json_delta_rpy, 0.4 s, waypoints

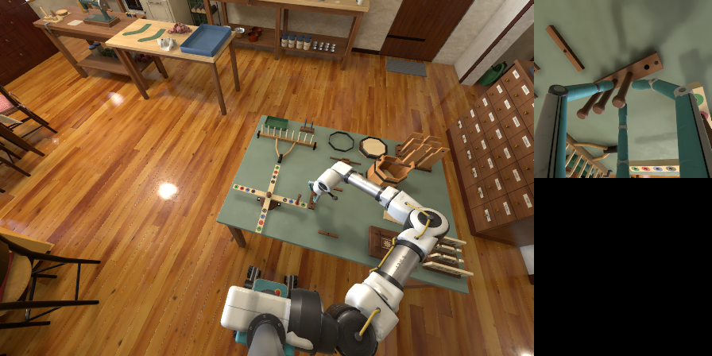R 615 -160 890, 28 2 -96, -42 90 -11, 36, tips 0 -25 200, 21 12 199, -21 12 199. Base. Camera 58 6 1907, 50 11 -86, 20 -98 0

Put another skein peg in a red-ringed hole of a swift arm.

{"arm": {"position": {"x": 0.0, "y": 0.0, "z": 0.1}, "grip": 0.15, "thumb": {"thumb_x": 0.0, "thumb_y": 6.7, "thumb_z": 0.0}, "index": {"index_x": -4.0, "index_y": -2.0, "index_z": 0.0}, "middle": {"middle_x": 4.0, "middle_y": -2.0, "middle_z": 0.0}}}
